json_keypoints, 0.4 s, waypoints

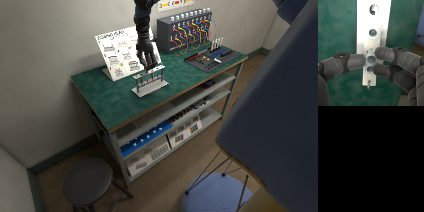R 723 19 964, 1 -5 -100, -100 8 -1, 11, tips 0 -19 159, 15 15 160, -15 14 160. Base. Camera 25 554 1474, 54 -49 -68, -67 -74 -1
{"arm": {"points": [721.4, 24.9, 1083.6, 738.2, 18.1, 963.9, 707.2, 20.5, 963.5], "thumb": [0.0, -19.5, 158.7], "index": [15.2, 14.6, 160.1], "middle": [-15.2, 13.7, 160.2]}, "base": [0.0, 0.0, 0.000]}

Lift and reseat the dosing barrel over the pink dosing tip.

{"arm": {"points": [721.7, 24.9, 1060.1, 733.0, 18.6, 940.4, 713.0, 20.1, 940.1], "thumb": [0.0, -15.7, 157.5], "index": [15.2, 12.6, 159.0], "middle": [-15.2, 11.7, 159.6]}}
